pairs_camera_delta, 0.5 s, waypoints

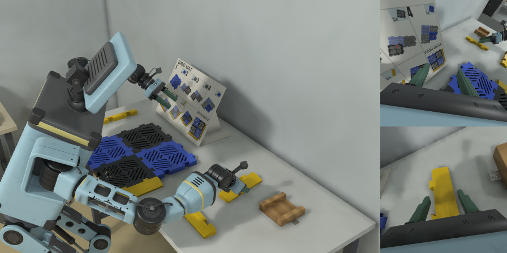R 199 228 1840, 46 24 86, 66 55 -51, 66. L -86 -111 2120, 78 63 3, -36 49 -79, 66. Base. Camera 1978, -3 -86 -51

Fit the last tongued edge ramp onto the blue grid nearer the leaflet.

R: position x=+7 y=+5 z=+14 rotation rx=-0.1 ry=-0.3 rz=-0.4 | L: position x=+0 y=+0 z=+0 | base forward=+0 left=+0 turn_left=+0.0
